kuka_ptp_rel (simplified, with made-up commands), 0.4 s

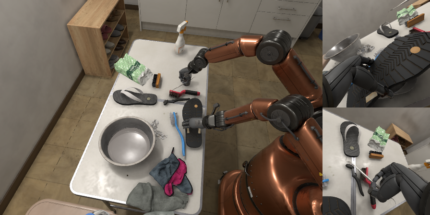R joints 4 41 -29 85 -8 23 28, 555 -419 150, -6 21 -98, 69 -70 -19, 0, tips 15 27 90, 16 40 91, 6 38 54, -8 36 48. L joints -55 75 -18 92 61 -19 0, 478 -233 47, 8 -39 -92, -99 -16 -2, 81, tips 13 9 104, 17 -89 104, 3 -85 106, -11 -83 102. Torso joints 32. Camera 551 380 947, 10 -61 -79, -98 -17 1

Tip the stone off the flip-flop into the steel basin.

R: PTP_REL {A1 -0.08, A2 -0.11, A3 -0.05, A4 0.16, A5 -0.03, A6 -0.08, A7 0.02}
L: PTP_REL {A1 -1.84, A2 -1.68, A3 -2.16, A4 0.41, A5 3.48, A6 2.28, A7 -2.53}
L: GRIP(68.9)
L: SET_thumb({thumb_x -1.0, thumb_y -1.8, thumb_z -0.5})
